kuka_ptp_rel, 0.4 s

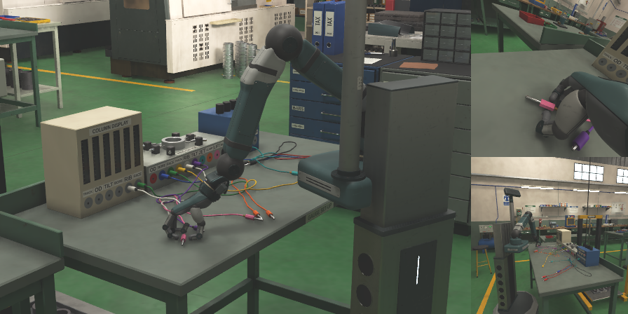R joints -75 43 118 -23 31, 172 535 -4, -26 22 -94, 63 77 0, 14, tips 17 27 106, 18 67 108, 6 44 74. Torso joints 665. Base. Camera -1449 1367 767, 82 -50 -28, -52 -85 0

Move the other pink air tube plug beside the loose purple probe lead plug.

GRIP(6.4)
SET_thumb({thumb_x 0.4, thumb_y 5.4, thumb_z 0.4})
SET_index({index_x 0.1, index_y -5.1, index_z -0.2})
